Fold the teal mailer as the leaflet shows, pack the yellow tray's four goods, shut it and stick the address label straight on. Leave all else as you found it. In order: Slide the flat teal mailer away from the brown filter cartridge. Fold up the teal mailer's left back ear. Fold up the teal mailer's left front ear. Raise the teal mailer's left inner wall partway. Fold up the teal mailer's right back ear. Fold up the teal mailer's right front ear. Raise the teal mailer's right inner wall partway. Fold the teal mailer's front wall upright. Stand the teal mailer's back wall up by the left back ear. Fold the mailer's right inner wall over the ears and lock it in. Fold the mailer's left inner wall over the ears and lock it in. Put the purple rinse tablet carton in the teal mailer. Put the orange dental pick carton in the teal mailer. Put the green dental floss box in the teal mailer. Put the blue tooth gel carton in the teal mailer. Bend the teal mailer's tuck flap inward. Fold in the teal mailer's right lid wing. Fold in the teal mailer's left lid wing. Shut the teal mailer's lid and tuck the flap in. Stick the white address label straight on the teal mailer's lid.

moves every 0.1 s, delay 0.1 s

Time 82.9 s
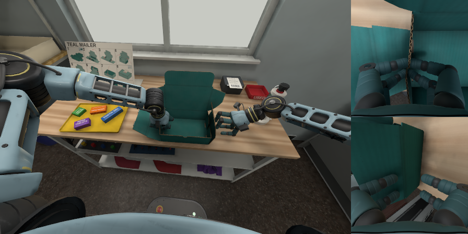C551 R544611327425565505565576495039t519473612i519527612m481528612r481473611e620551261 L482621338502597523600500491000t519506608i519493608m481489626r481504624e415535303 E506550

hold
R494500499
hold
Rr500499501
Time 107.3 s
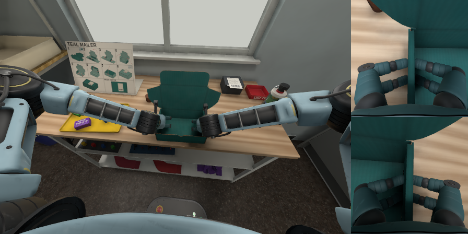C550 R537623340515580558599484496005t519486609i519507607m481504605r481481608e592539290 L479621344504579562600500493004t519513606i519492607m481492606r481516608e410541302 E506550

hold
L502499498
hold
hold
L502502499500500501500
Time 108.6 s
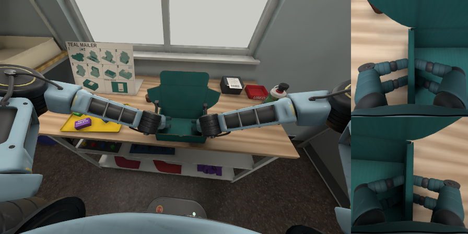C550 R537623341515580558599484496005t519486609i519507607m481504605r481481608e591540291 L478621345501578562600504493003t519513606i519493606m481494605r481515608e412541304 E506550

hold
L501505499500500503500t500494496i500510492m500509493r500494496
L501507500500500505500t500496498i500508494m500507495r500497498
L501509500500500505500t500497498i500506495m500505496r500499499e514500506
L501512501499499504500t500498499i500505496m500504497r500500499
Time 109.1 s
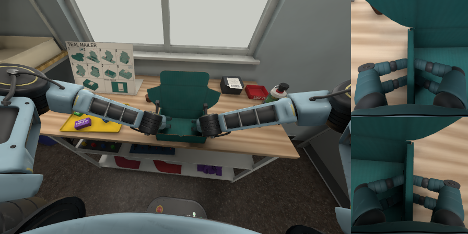C550 R537623341515580558599484496005t519486609i519507607m481504605r481481608e592540291 L478621345499578563599508493004t519512606i519492607m481493605r481516608e413541304 E506550

L501515502499499503500i500505496m500503498r500501500
L501517503t500499500i500504498r500501501
L501517503499500503500m500502500
L501518503499500504500i500503500r500501502
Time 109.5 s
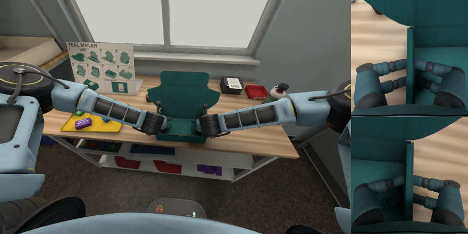C550 R537624341515580559599484496005t519486609i519507608m481504606r481481608e591540292 L479622346497578563599510493005t519513606i519492604m481493603r481517607e415541306 E506550

L501517503500499505500m500501501
L501516503500499505500t500499500r500501501
R500506502 L501516503501499505500m500501501
hold
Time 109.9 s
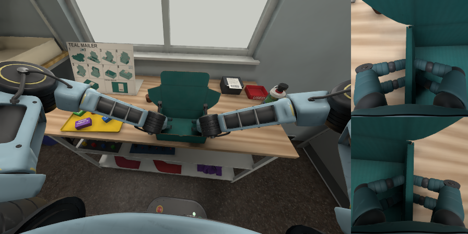C550 R538624341515580559599484496005t519486609i519507608m481504606r481481608e591540292 L479623346494579561599513492005t519513606i519491604m481493604r481518608e417541307 E506550

hold
hold
L500511501502499499500t500497499i500507498m500505498r500495498
L500508500502498497500t500493495i500512493m500510493r500489493
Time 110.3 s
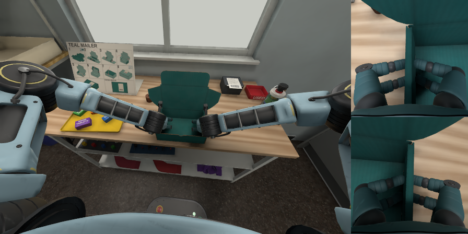C550 R538623341515580559599484496005t519486609i519507608m481504606r481481608e591540292 L479623346495579561599513492005t519513606i519491604m481493605r481518608e416540306 E506550

L500505500502498495500
L499502499502498495500m500510493
L500501499502499496500r500492495
hold
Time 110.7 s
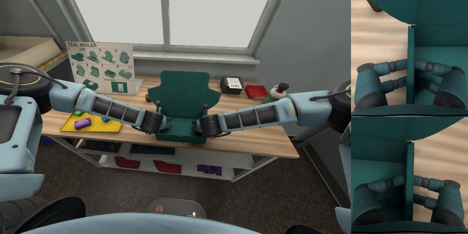C550 R537623340515580558599484496005t519486608i519507607m481504605r481481608e591540291 L478622345499579561600506493003t519513606i519493604m481494605r481515607e413541304 E506550

hold
L500501498
L500501498501500499500
hold
hold
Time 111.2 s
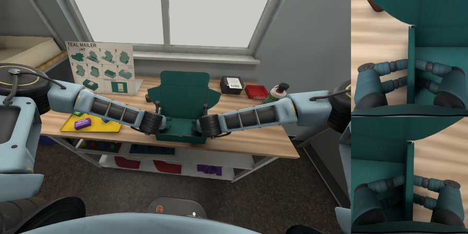C550 R537623340515580558599484496005t519486608i519507607m481504605r481481608e591540291 L478622345500579561600506493003t519513606i519493605m481494605r481515607e413541304 E506550

hold
L500503500501500502500
L501505500501500505500
L501507501501500506500
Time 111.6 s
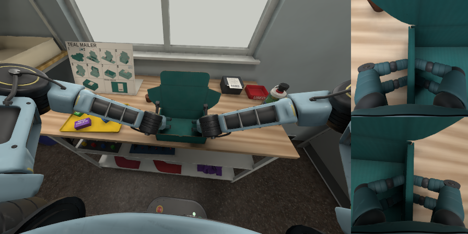C550 R537623340515580558599484496005t519486608i519507607m481504605r481481608e591540291 L478623345498579561599508493003t519513606i519493605m481495605r481515607e414541305 E506550

L501509502501500506500
L501511502501500505500
L501513503
L501513503501499503500
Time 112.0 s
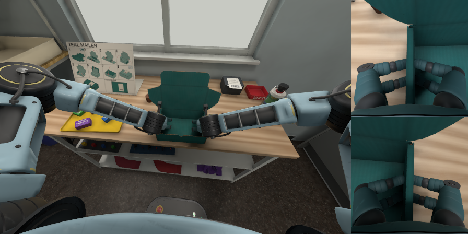C550 R538624341515580559599484496005t519486609i519507608m481504606r481481608e592540291 L478623346495579561599513493003t519513606i519493604m481495604r481515607e416541306 E506550

hold
hold
hold
R498503502503502502500t500506496i500492494m500496497r500505497 L502509501502500499500t500494496i500509495m500507495r500494496
R497501501504503506500i500491494m500495497 L502505500501500496500t500495497i500508496m500506496r500495497
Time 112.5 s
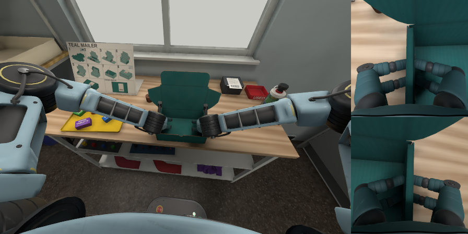C550 R538623341515580559599484496005t519486608i519507608m481504606r481481608e592540291 L478623346495579561599513493003t519513606i519493604m481495604r481515607e416541306 E506550

R496498500504503509500r500505497 L503501499501500493500t500496497i500507497m500505497r500497498
R496495500504503509500 L504496499501500493500i500506497m500505497
R496490500503502506500 L504492500t500496498i500506498m500505498r500498499
R498487502t500507495m500494495r500502499 L504489502t500496498m500505497
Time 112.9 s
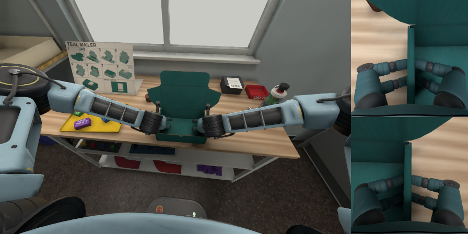C551 R537623340509580559600495493004t519486609i519507607m481505607r481484607e596540287 L479622344501579561600505492004t519513606i519493604m481494605r481515607e412541303 E506550

R501489510502501501500 L507490510501500499500e507494502
R505493519m500493494 L511494520i500506497m500506495r500499499e511496505
R508497527501502500500 L514498528501501500500e518499508
R509499528 L515499529
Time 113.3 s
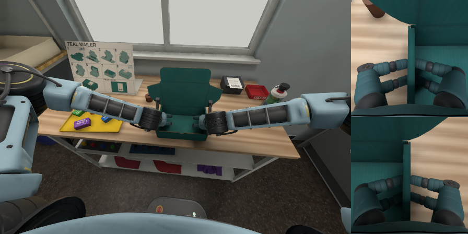C551 R538619344508579560600496492004t519486609i519506607m481506606r481484607e597539287 L480619349502579562600504492004t519513607i519493605m481493606r481515607e414539304 E506550

R505499520 L511499520
L507499509
R498498502
Rm500492493r500501500 Lt500496497i500505497r500499500
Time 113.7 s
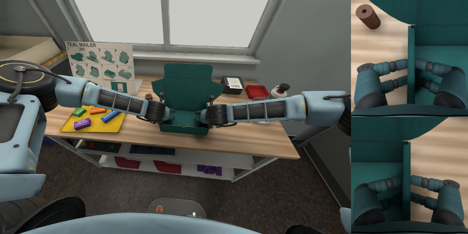C551 R541620350509579560600496491004t519486609i519506607m481506606r481484607e596540287 L483620356502579562599504491004t519513607i519492605m481493606r481515607e416540304 E506550

R497499499501501501500
hold
hold
hold
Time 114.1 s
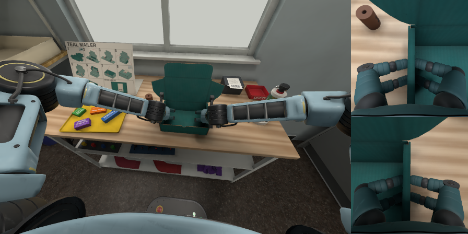C551 R541620350508579561600496491004t519486609i519506607m481506606r481484607e597540287 L483620356503578562599504491004t519513607i519492605m481493606r481515608e416540304 E506550

B502504500
B509514500
B516525499
L499502501499500499500 B519530499
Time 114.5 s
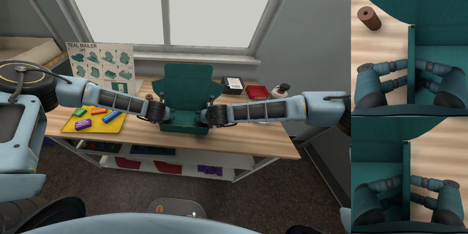C550 R540620351508579561600497491004t519486609i519506607m481506606r481484607e593540289 L482619357502578562599505491004t519513607i519492605m481493606r481515608e413540307 E506550

B516526500
R497498499 B508513500
hold
hold
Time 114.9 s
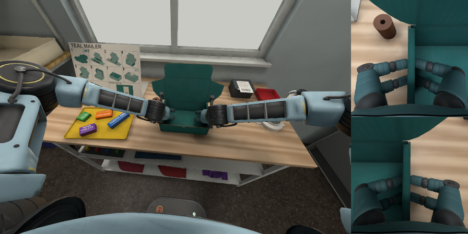C551 R542620349509579560600496491004t519486609i519506607m481506606r481484607e599540284 L484620355504579561599503490004t519513607i519492605m481493606r481515608e419540303 E506550

hold
Rt500507494i500493495m500492492r500500501
Lm500506494r500501500
hold
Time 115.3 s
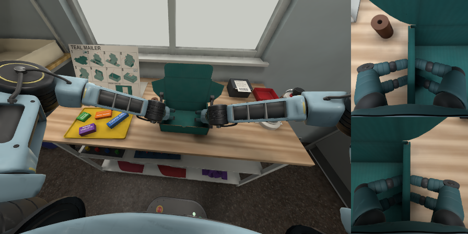C551 R541620350508579561600497491004t519486609i519506607m481506606r481484607e596540287 L483620356503579562599504490004t519513607i519492605m481493606r481515608e416540304 E506550

hold
Lr500498499
hold
hold
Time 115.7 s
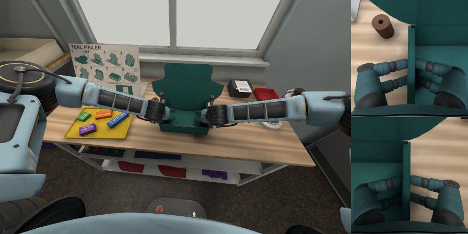C551 R541620350508579561600497491004t519486608i519506607m481506606r481484608e596540287 L483620356503579562599504490004t519513607i519493605m481493606r481516608e416540304 E506550

R496502499 L503503498
R496506498 L504507497
R496508498501502500500 L505510496
R495509498 L505510496m500507494r500500499
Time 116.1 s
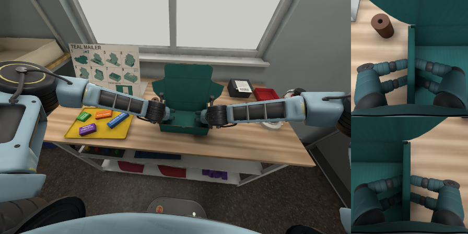C551 R541621350508579561600496491004t519486608i519507607m481506606r481484608e596541287 L483621356503579562599503490004t519513607i519492605m481493606r481515608e417541305 E506550

R495506498 L504507497
L504505497m500507494r500501501
Rt500506496i500492494m500493496r500503497 Lm500505497r500499500
hold
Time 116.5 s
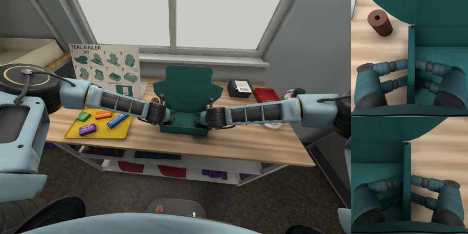C551 R541624350509580560599497490004t519487608i519507607m481506606r481484608e596542287 L483623356503579562599503490004t519513607i519492605m481493605r481515607e417542305 E506550

hold
R495499499t500505497i500493496m500495497r500501499 L504502496t500498498i500504498m500504498
R495498499t500502499i500498499m500498499 L503501496t500499499i500501499m500501499r500501500
R495494499t500499500i500501500m500501500r500499501 L503498496t500501500i500499500m500499500
R495489499t500497500i500503500m500503500r500496501 L503492496t500503500i500497500m500497500r500504500
